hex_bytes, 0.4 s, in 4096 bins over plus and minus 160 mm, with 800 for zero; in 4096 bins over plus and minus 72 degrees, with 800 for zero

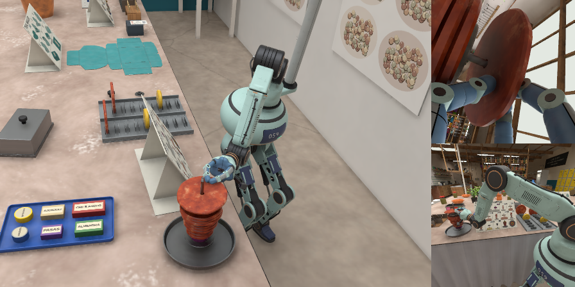R 35 838 1012, -40 -19 -90, 9 -98 17, 5, tips 0 -17 146, 5 4 146, -6 4 146. Base. Camera 1060, 3 56 82, 100 -6 0

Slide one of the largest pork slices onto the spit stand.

80A7A57CC9BF8007FBC8C80072D8339518BE85A6C18B7858800800800
